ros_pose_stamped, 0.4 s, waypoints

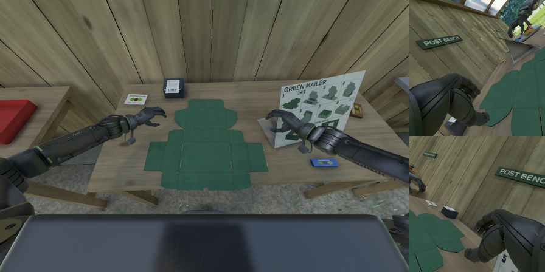R 484 -277 989, 39 50 -78, 73 35 59, 40, tips 12 13 105, 18 66 105, 3 66 105, -10 66 102, -23 68 92. L 538 202 944, 37 -45 -82, -52 63 -58, 39, tips 13 -14 105, 18 -66 105, 3 -66 105, -10 -67 102, -23 -68 92. Base. Head 0 58. Camera 121 0 1473, 53 0 -85, 0 -100 0
right_pose: {position: {x: 0.4844, y: -0.2769, z: 0.9894}, orientation: {x: 0.466, y: 0.819, z: 0.331, w: 0.049}}
right_gripper: {position: 0.0397}
right_thumb: {thumb_x: 0.0124, thumb_y: 0.0135, thumb_z: 0.1046}
right_index: {index_x: 0.0176, index_y: 0.0657, index_z: 0.1053}
right_middle: {middle_x: 0.0034, middle_y: 0.0657, middle_z: 0.1052}
right_ring: {ring_x: -0.0104, ring_y: 0.0663, ring_z: 0.1023}
right_little: {little_x: -0.0230, little_y: 0.0682, little_z: 0.0921}
left_pose: {position: {x: 0.5381, y: 0.2024, z: 0.9437}, orientation: {x: -0.323, y: 0.896, z: -0.287, w: 0.101}}
left_gripper: {position: 0.0395}
left_thumb: {thumb_x: 0.0126, thumb_y: -0.0136, thumb_z: 0.1046}
left_index: {index_x: 0.0177, index_y: -0.0656, index_z: 0.1053}
left_middle: {middle_x: 0.0034, middle_y: -0.0658, middle_z: 0.1053}
left_ring: {ring_x: -0.0104, ring_y: -0.0666, ring_z: 0.1022}
left_little: {little_x: -0.0228, little_y: -0.0682, little_z: 0.0921}
base: {forward: 0.0000, left: 0.0000, turn_left: 0.000}
head: {pan: 0.000, tilt: 1.011}

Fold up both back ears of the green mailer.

right_pose: {position: {x: 0.5361, y: -0.2100, z: 0.9224}, orientation: {x: 0.330, y: 0.892, z: 0.290, w: 0.106}}
right_gripper: {position: 0.0399}
right_thumb: {thumb_x: 0.0126, thumb_y: 0.0134, thumb_z: 0.1047}
right_index: {index_x: 0.0176, index_y: 0.0660, index_z: 0.1054}
right_middle: {middle_x: 0.0034, middle_y: 0.0660, middle_z: 0.1053}
right_ring: {ring_x: -0.0104, ring_y: 0.0661, ring_z: 0.1023}
right_little: {little_x: -0.0230, little_y: 0.0688, little_z: 0.0921}
left_pose: {position: {x: 0.5383, y: 0.1998, z: 0.8728}, orientation: {x: -0.321, y: 0.895, z: -0.291, w: 0.104}}
left_gripper: {position: 0.0400}
left_thumb: {thumb_x: 0.0127, thumb_y: -0.0133, thumb_z: 0.1047}
left_index: {index_x: 0.0176, index_y: -0.0660, index_z: 0.1054}
left_middle: {middle_x: 0.0034, middle_y: -0.0660, middle_z: 0.1053}
left_ring: {ring_x: -0.0105, ring_y: -0.0671, ring_z: 0.1022}
left_little: {little_x: -0.0229, little_y: -0.0688, little_z: 0.0921}
base: {forward: -0.0001, left: 0.0000, turn_left: 0.000}
head: {pan: -0.002, tilt: 1.010}
